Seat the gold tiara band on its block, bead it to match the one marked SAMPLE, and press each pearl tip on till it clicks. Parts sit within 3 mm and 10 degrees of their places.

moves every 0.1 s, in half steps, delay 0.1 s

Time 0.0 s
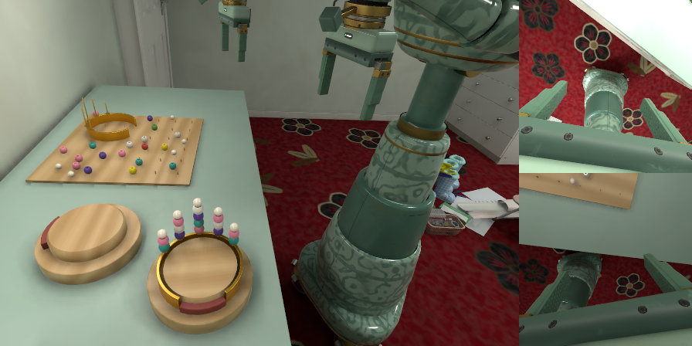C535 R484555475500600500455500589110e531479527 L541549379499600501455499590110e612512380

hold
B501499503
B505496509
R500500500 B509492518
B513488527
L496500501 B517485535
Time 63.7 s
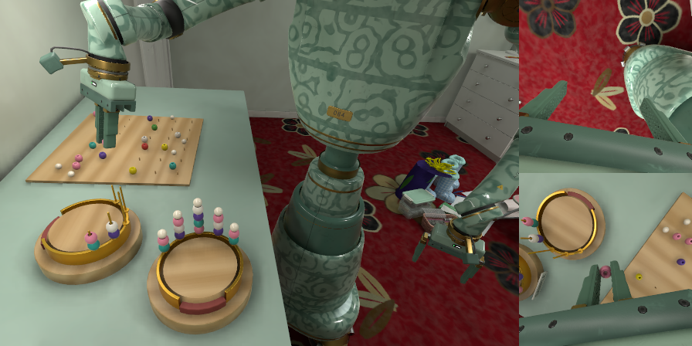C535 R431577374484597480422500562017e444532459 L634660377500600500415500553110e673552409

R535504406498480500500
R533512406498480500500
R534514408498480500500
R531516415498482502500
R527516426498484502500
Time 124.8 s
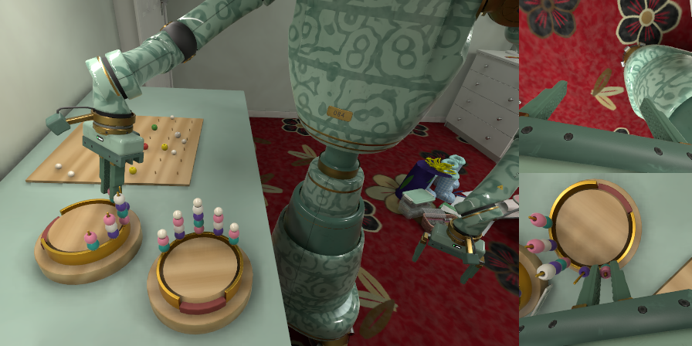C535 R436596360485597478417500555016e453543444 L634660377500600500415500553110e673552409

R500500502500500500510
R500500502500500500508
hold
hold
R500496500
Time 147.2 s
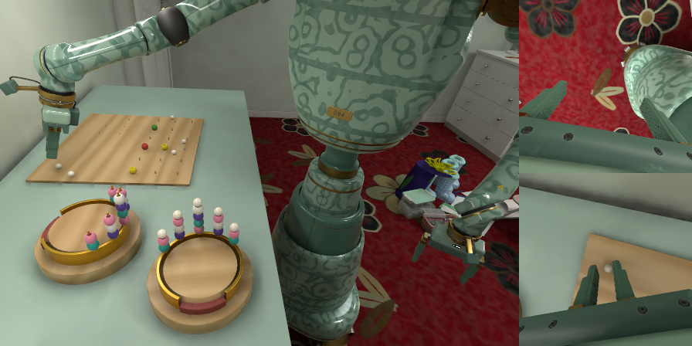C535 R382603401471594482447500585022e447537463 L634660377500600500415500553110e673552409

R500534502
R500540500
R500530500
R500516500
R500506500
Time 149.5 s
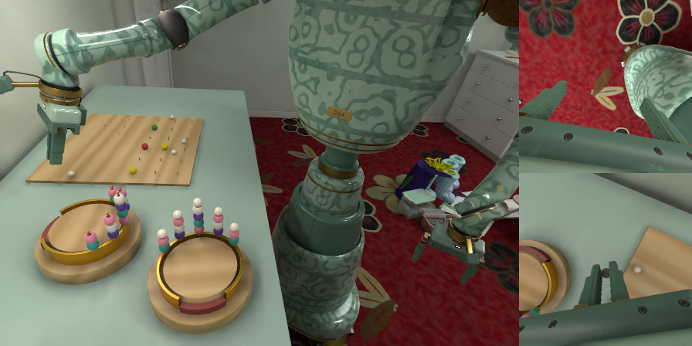C535 R401590377475594477431500573013e448538456 L634660377500600500415500553110e673552409

R562464419500480500500
R566480416500480498500
R567490414500480498500
R569498414500478500500
R569502414498478500500
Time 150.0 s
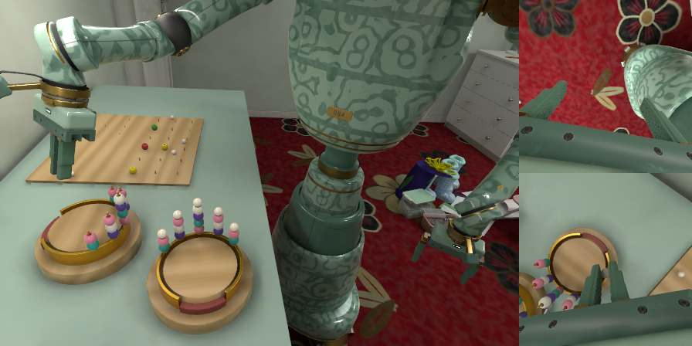C535 R419583354481594472418500558013e451538440 L634660377500600500415500553110e673552409

R569502414498478500500
R564500419500480500500
R558502428500482500500
R540508452498488500500
R523512473498494500500
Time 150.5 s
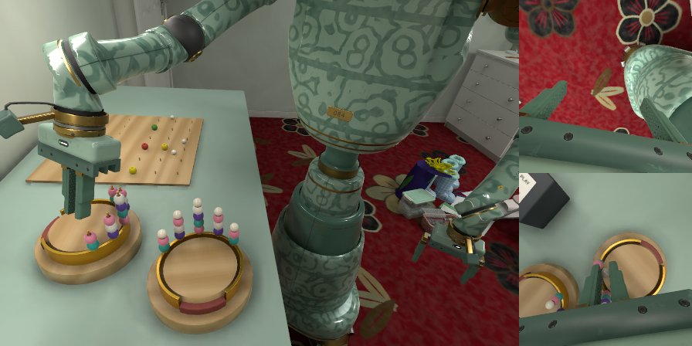C535 R437584333486594469409500541013e461536421 L634660377500600500415500553110e673552409

R510508490
R502502498500498500500
hold
R500498500
hold
R500506500
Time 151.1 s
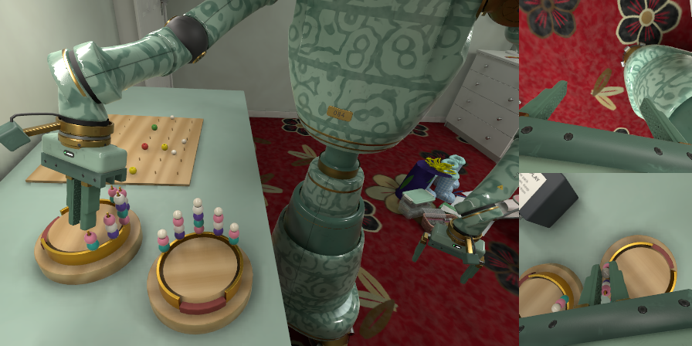C535 R439586330487594469408500539013e464536418 L634660377500600500415500553110e673552409

R500512498
R500512500
R498510500
R498510502
R500508500
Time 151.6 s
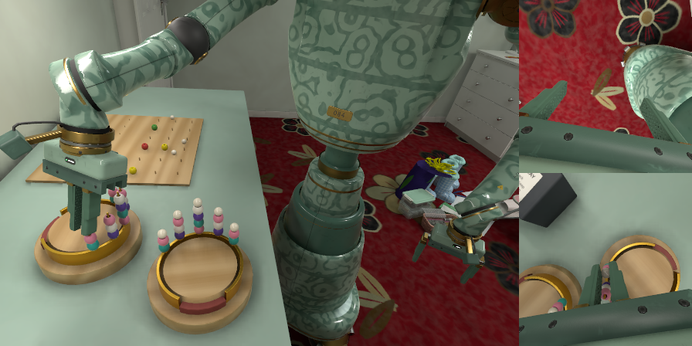C535 R439589330487594469408500539013e464536418 L634660377500600500415500553110e673552409

R500508500
R500508500
R500512500
R500514500
R500516500
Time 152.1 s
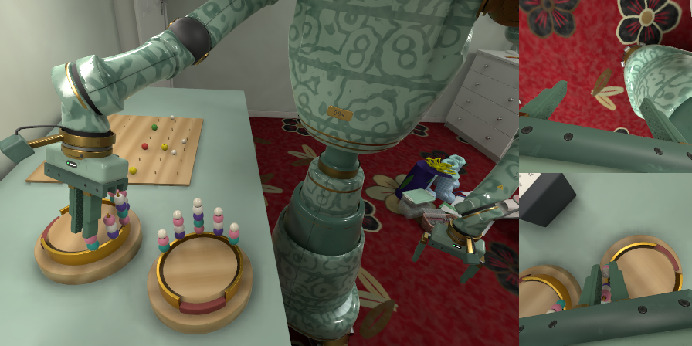C535 R439590330487594468408500539013e465536417 L634660377500600500415500553110e673552409

R500518500
hold
hold
R500504502
R500500502
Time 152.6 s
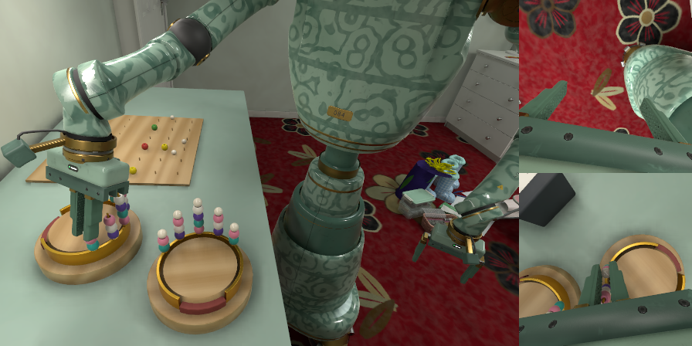C535 R439592330487594468408500539013e465537417 L634660377500600500415500553110e673552409

R500498500
R500494500
hold
hold
hold
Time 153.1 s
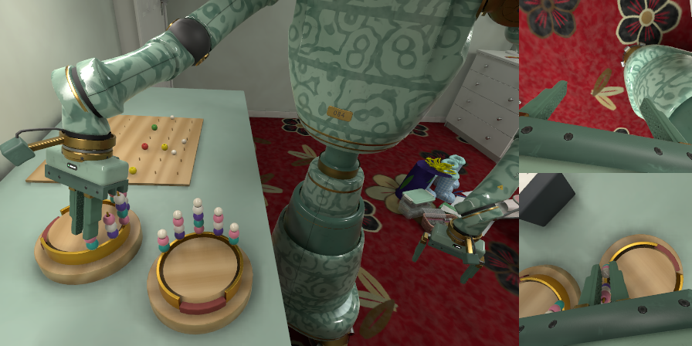C535 R439591330487594469408500539013e465537417 L634660377500600500415500553110e673552409

R502500502
R503502504
hold
R500500502500500500510
R500500500500500500507
hold
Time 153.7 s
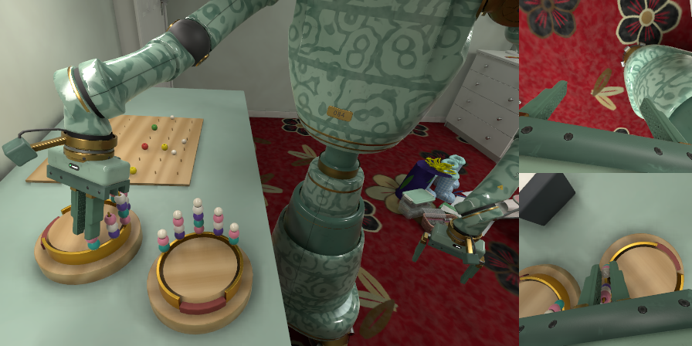C535 R439591331487594468408500539023e465537418 L634660377500600500415500553110e673552409

hold
R500496502
R499486504
R494478509500504500500
R474478535502510500500
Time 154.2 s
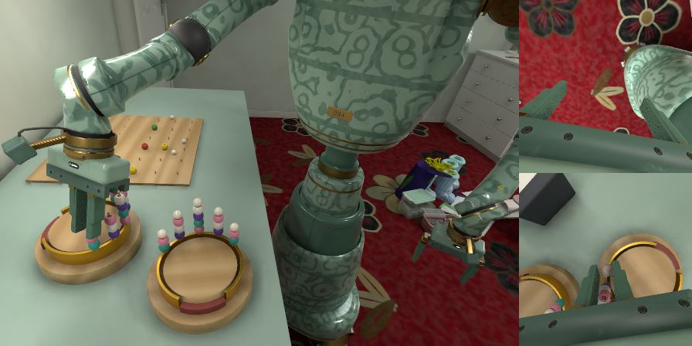C535 R439590331487594469408500539020e464537418 L634660377500600500415500553110e673552409

R457486563506514499503
R444492580506518497500
R441496586505520495500
R441498588507520495500
R439502589507520497500
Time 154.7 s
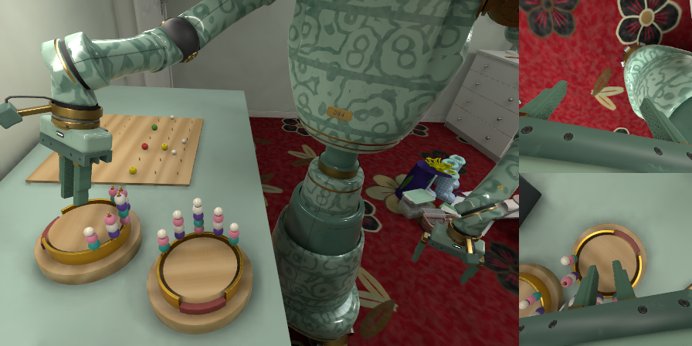C535 R427587347485595474415500552023e456539431 L634660377500600500415500553110e673552409

R441510586506520497500
R441518586505520495500
R442528584505520495500
R446534581505518495500
R446538581505518495500
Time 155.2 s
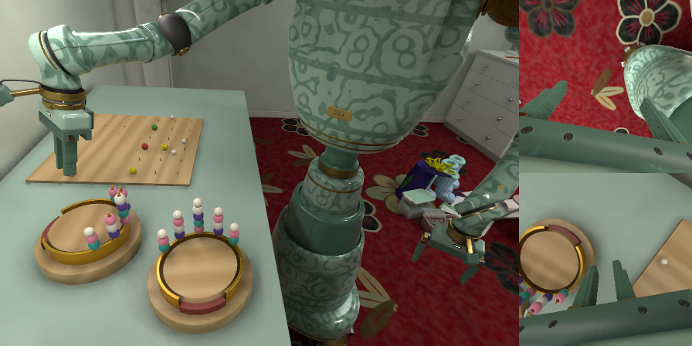C535 R410591371484597482426500567023e450539446 L634660377500600500415500553110e673552409

R446538579506518497500
R447538577506518497500
R456536567504516497500
R472532544502510498500
R486526523502506500500
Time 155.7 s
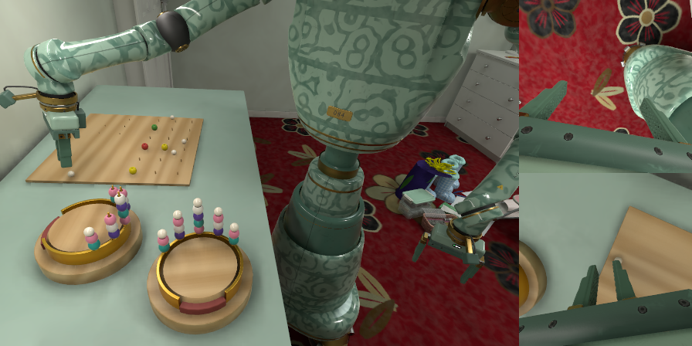C535 R396601392486598489438500579023e448539454 L634660377500600500415500553110e673552409

R495512507
R500502500500500500500
hold
hold
R500508500
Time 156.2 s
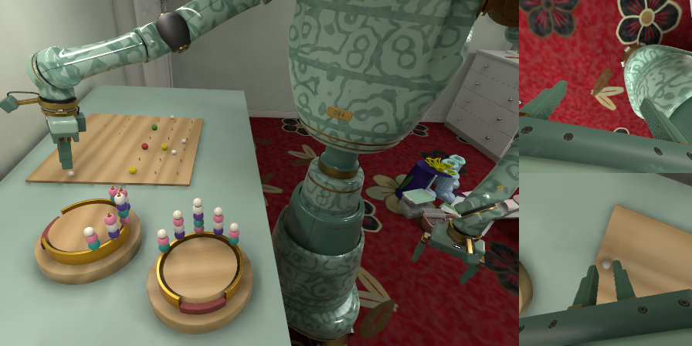C535 R394605395486599490440500580023e449539454 L634660377500600500415500553110e673552409

R500520500
R500528500
R500530502
R502522500
R502514500
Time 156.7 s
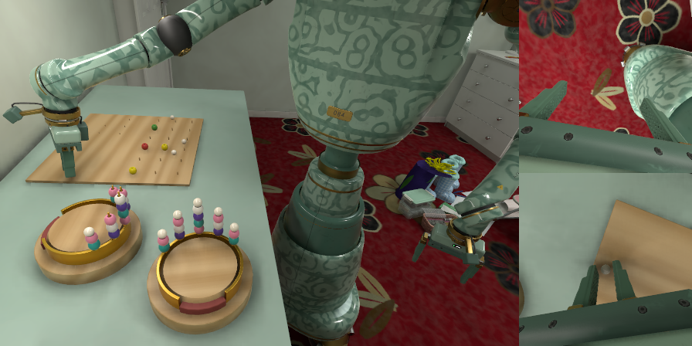C535 R394611395487599490440500580023e450541451 L634660377500600500415500553110e673552409

hold
hold
R500500500500500500477
hold
hold
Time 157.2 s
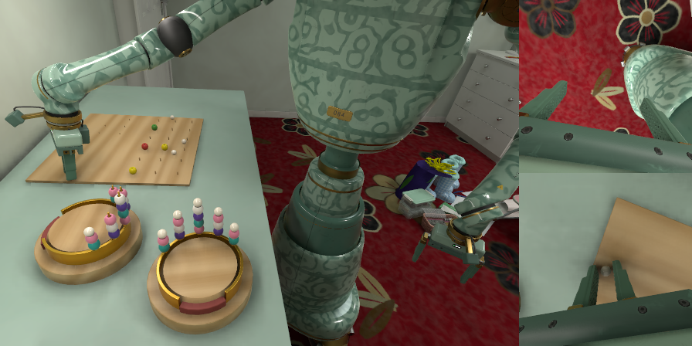C535 R394613394486599490440500580013e450541451 L634660377500600500415500553110e673552409

hold
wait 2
R500486500
R504472497
R514458489500498500500e490488522
R528446476500494500500
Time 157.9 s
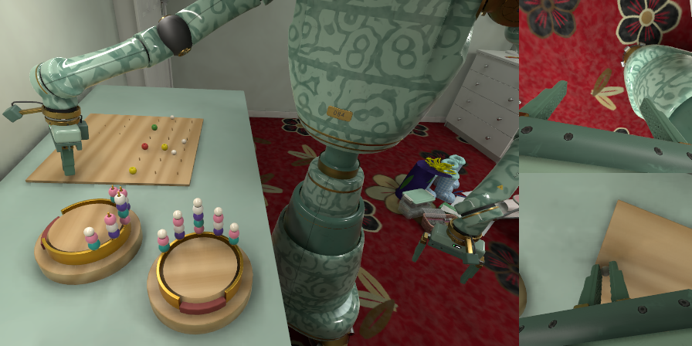C535 R395609394486598490440500580013e450541452 L634660377500600500415500553110e673552409

R544438463500492500500
R555434455500490498500
R558432452500490498500
R560434450500490498500
R563448447502488498500
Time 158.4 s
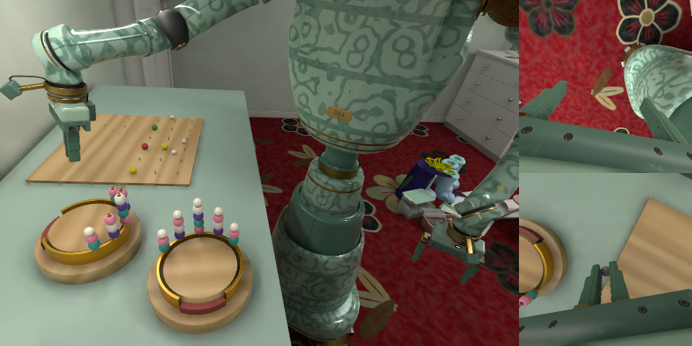C535 R408591383486598488434500575013e448538455 L634660377500600500415500553110e673552409

R569460442502486500500
R574480439500486500500
R576496437500488500500
R572502440500488500500
R563504447500488498500
